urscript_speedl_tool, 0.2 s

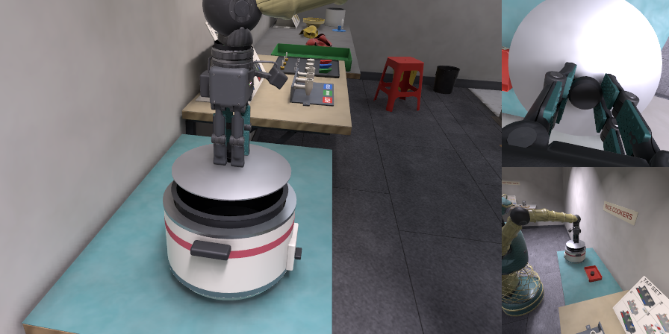R -22 297 620, 1 100 0, -18 0 -98, 34. Camera 545, 2 47 88, 100 -3 0

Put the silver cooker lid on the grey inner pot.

speedl(in_tool([-0.004, 0.021, 0.096, 0.00, 0.00, 0.00]), a=5)
rq_move(200)
